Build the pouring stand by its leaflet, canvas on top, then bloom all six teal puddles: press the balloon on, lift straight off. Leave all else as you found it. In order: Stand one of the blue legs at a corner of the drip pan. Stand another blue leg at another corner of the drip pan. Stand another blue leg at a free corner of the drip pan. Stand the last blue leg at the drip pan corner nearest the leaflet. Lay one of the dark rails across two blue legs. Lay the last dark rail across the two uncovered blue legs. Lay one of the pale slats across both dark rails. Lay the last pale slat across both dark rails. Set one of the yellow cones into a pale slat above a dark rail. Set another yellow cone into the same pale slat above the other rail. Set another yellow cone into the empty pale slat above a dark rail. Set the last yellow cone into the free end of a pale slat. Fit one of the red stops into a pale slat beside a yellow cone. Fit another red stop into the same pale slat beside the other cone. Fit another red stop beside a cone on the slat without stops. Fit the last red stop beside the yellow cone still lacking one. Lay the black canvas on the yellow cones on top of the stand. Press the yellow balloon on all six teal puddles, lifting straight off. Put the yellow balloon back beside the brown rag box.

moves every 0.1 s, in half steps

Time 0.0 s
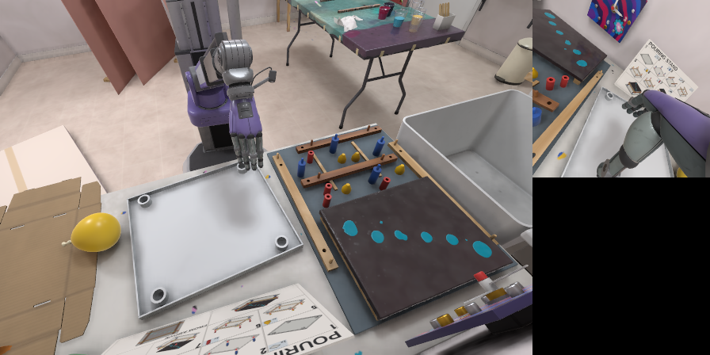C550 R487618371500600500519500402093t515490622i521603619m504605623r487605619l472601598e470580418

R497498501
hold
Ri501500500r500493502l500498501
Ri502500500m501500500r500464501l501481507
Rm502500500r501442485l504457503
Rm502500500r503440464l509440482
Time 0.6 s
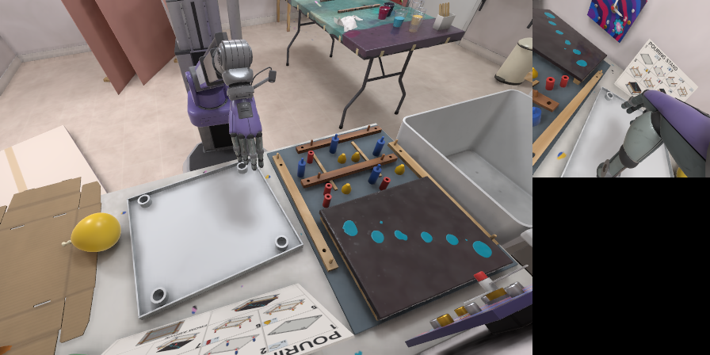C550 R487618371500600500519500402093t515490622i523603619m505605623r487569620l473581605e470580418

Ri501500500r504463462l509453467
Rr503485473l507475471
Rr501498490l502495487
Rr500498494l502498494
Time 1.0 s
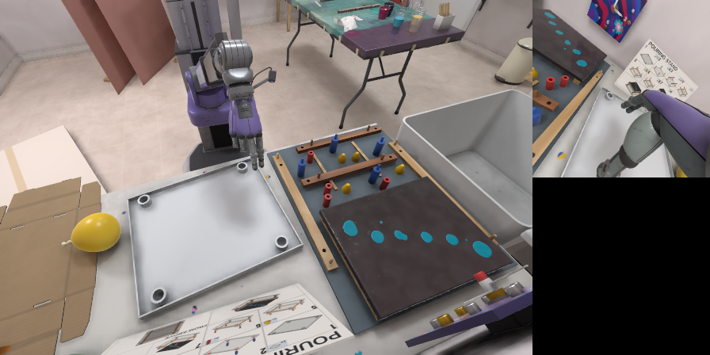C550 R487618371500600500519500402093t515490622i524603619m506605623r491533581l481533574e470580418

R505498504t500504500i500497501m500496500
R515500507500498500500t500507500i500494502m500493500r500499497
R534506513500496500500t500510500i500491503m500490500
R555512519500494500500t500511500i500492502m500489500
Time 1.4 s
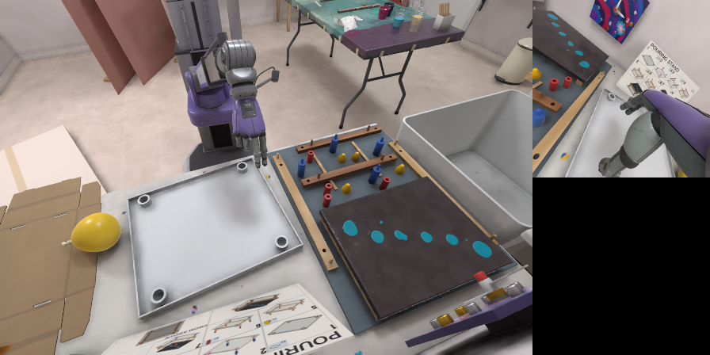C550 R490619372500600500520500402086t515497622i524597621m506598623r491531578l482532571e473581419

R576518526500492500500t500511500i500491502m500489500
R590524530500490500500t500511500i500491501m500489500
R595530533499488497500t500510500i500490501m500489500
R595534533499488497500t500507500i500489500m500495500
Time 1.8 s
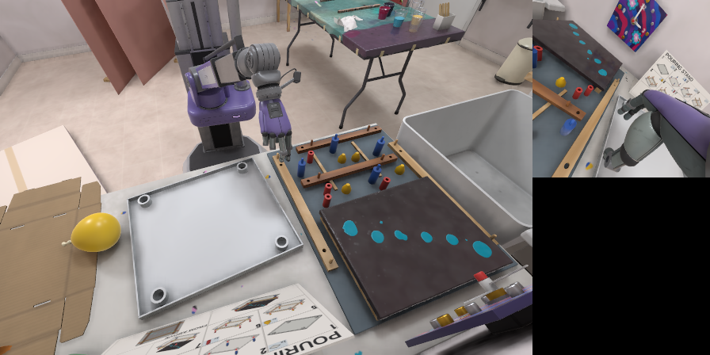C550 R508624378499600500526500403060t515510622i524586623m506584623r491532578l482532571e486585423

R583538530501490498500t500506500i500495500m500495500
R566542524500492500500t500504500i500497500m500496500
R541538517t500499500i500498500
R518530508t501514497i499488499m500489498r500499496l501500497
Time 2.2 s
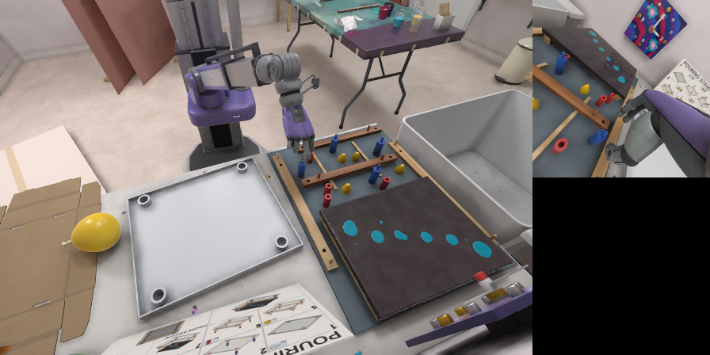C550 R522632383499600500532500405048t515516622i524579623m506579623r491532578l482532571e496592427

R503516503501498498500t500498500i500499500m500499500r500500499l500501500
R497506501t500498500i500501500
R497500501t499495501i500505500r500500502l500500502
Ri500502500m500502500r500500501
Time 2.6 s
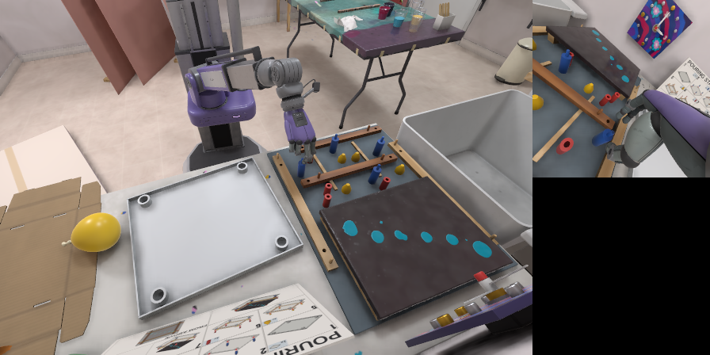C550 R522635383500600500532500405046t515517622i523577623m506577623r491531578l481532570e496594427

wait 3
R497496501
hold
R496496500
hold
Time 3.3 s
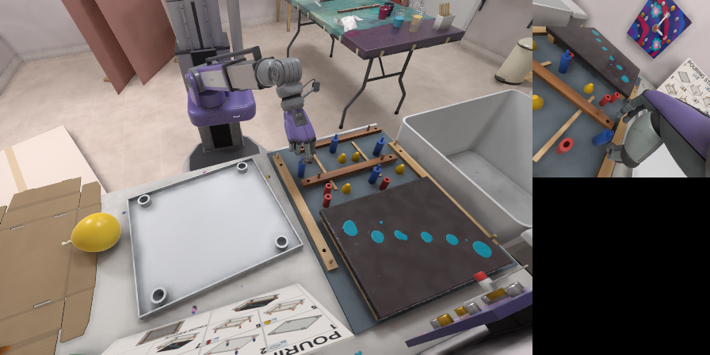C550 R522634383500600500532500405046t515517622i523578623m506578623r491531578l481532571e496594427

hold
hold
R499514502t500503500i500498500m500498500
R499532502t500506500i500495500m500495500
R499544502500502500500t500509500i500491500m500491500
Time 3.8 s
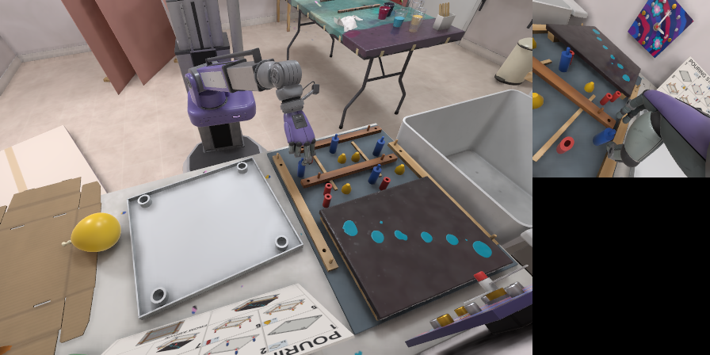C550 R522637383500600500532500405042t515520622i523576623m506576623r491531578l481532571e496597427

R499544502t500511500i500490500m500490500
R499536502t500511500i500489500m500489500
R497528501t500502500i500498500m500499500r500500499
R497516501t501507497i500495499m500496498r500499497l501500498
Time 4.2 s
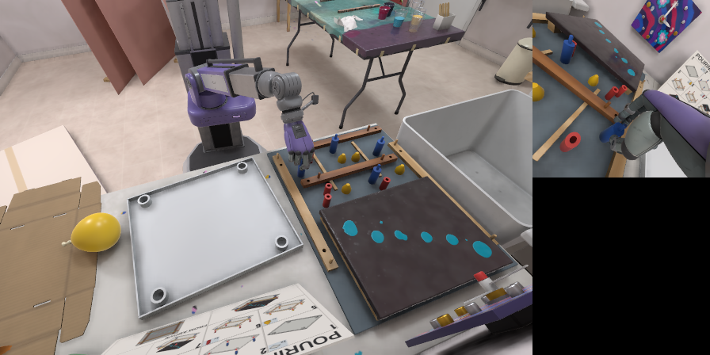C550 R522645383500600500532500405020t515530622i524565623m506565623r491531578l481532571e496604428

R497508501t502514495i499492498m500493497r500499496l502499496
Rt501515495i499490498m500491498r500499496
Rt501511497i499493499m500494499r500499496l502500496
Rt501512496r500499496l502500496
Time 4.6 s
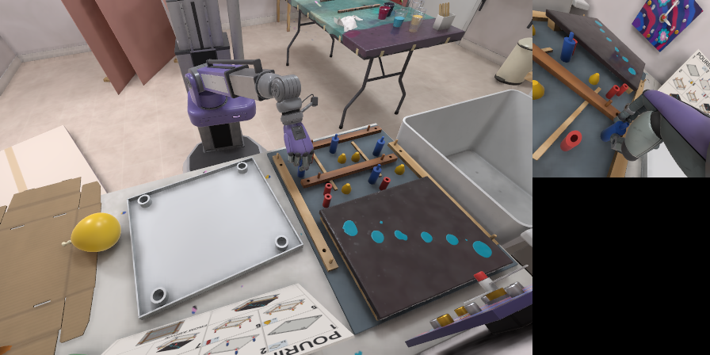C550 R522646383500600500532500405017t515532621i524564623m506563622r492530574l483531566e496605428

Rt501514495i499492498m500494497r500499496l501500496
Rt502516494i499491498m500493497r500499496l501499496
Rm500492497r500499496l501499496
Rr500499496l501500496
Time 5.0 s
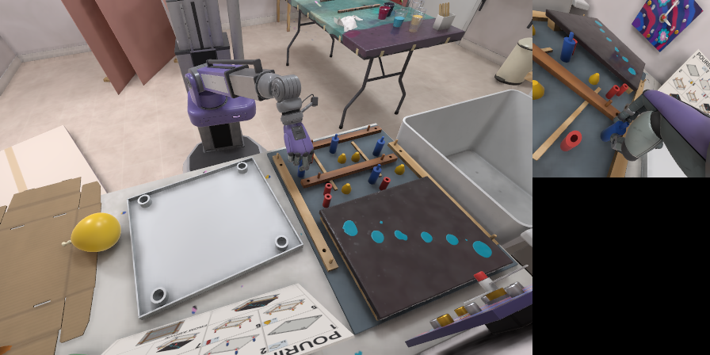C550 R522646383500600500531500405016t515532621i524563623m506563622r492529569l484530560e496605428

Rr500499496
Rr500500496
R497498501
R497490501e500492500
R497476501i498491498r500500497l500500499e500478500
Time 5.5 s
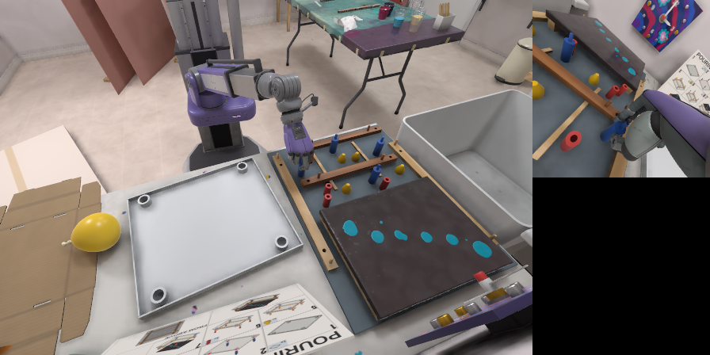C550 R522646383500600500531500405016t515532621i525563623m507563622r492529566l484531557e496604428

R500460500e503462499
R500448500e503450499
R497442501e500444500
R497444501e500446500
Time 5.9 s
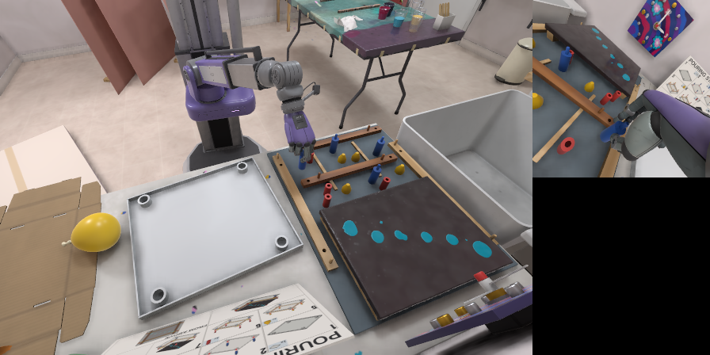C550 R522635383500600500532500405017t515532621i524564623m507563622r492528565l483531556e496595428

R497446501e500448500
R499450502e500452500
R497450501e500452500
R497448501e500450500
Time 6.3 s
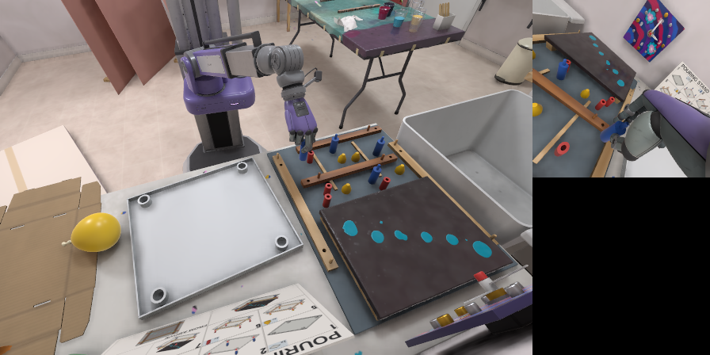C550 R522625383500600500532500405017t515532621i524564623m507563622r492528564l483531556e496585428

R497450501e500452500
R497450501e500452500
R497448501e502450501
R497446501e502448501
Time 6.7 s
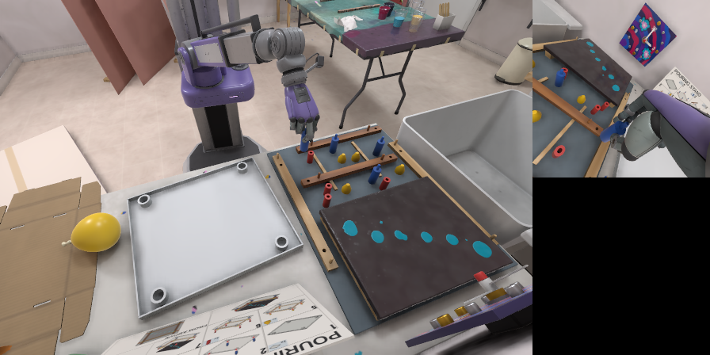C550 R522615383500600500531500405017t515532621i524564623m507563622r492528564l483531556e496575428

R499448502e500450500
R499452502e502454501
R497460501e500460500
R497472501e498472499
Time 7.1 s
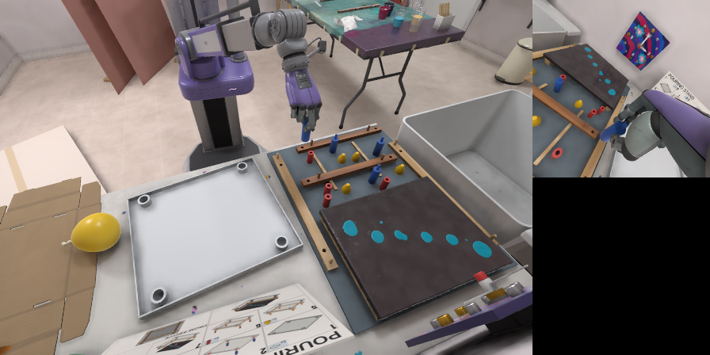C550 R522607383500600500532500405017t515532621i524564623m507563622r492528564l483531556e496566428

R497486501
hold
hold
hold
hold
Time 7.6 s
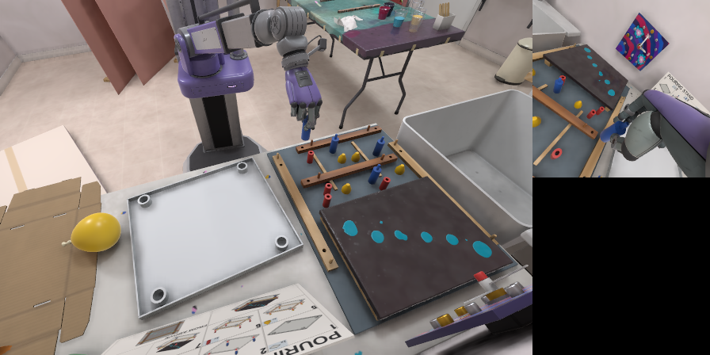C550 R522606383500600500532500405017t515532621i524564623m507563622r492528564l483531556e496564428

hold
R485498500
R469498497
R442502491500502500500
R422504488500506500500
